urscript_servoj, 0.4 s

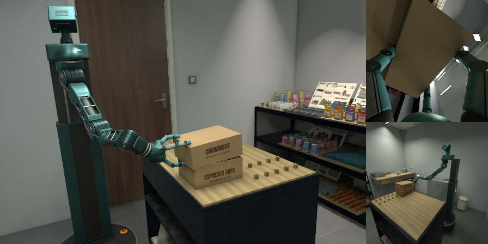R joints -19 40 58 47 -81 -72, 559 396 180, -1 100 -1, 0 1 100, 122, tips 0 -80 151, 56 32 153, -55 32 153. Torso joints 678. Base. Camera 1561 -30 534, -90 39 -22, 41 91 -5
servoj([-0.3325, 0.6939, 1.0095, 0.8188, -1.4166, -1.2538])
rq_move(44)
set_thumb([0.000, -0.080, 0.151])
set_index([0.056, 0.032, 0.153])
set_middle([-0.055, 0.032, 0.153])
set_torso([0.678])
set_base([0.000, 0.000, 0.0000])

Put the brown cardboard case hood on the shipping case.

servoj([-0.3530, 0.7065, 1.0329, 0.7502, -1.4440, -1.2097])
rq_move(71)
set_thumb([0.000, -0.066, 0.154])
set_index([0.052, 0.025, 0.154])
set_middle([-0.052, 0.026, 0.154])
set_base([0.000, 0.000, -0.0001])
